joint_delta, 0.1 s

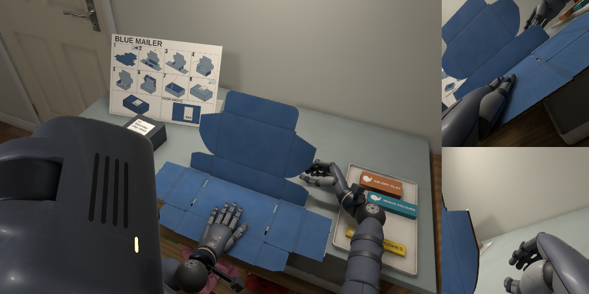R joints 37 23 -16 56 109 -51 -18, 687 -168 863, 6 95 -32, 97 2 23, 20, tips 15 30 125, 21 65 126, 4 66 125, -12 65 122, -27 67 109. L joints 19 16 -74 110 -40 -83 76, 437 -15 745, 46 0 -89, -89 -1 -46, 30, tips 55 -104 74, 27 -143 97, 4 -153 102, -18 -145 98, -40 -123 85. Torso joints 641. Base. Camera -27 -184 1601, 67 28 -69, 40 -92 1

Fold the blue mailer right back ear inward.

R441540492595502534556493t500502499i500498499m500499499r500498500l500499500 L502500509492536504489485t501501501i500504504m500506506r500503503l500500500 B500500500
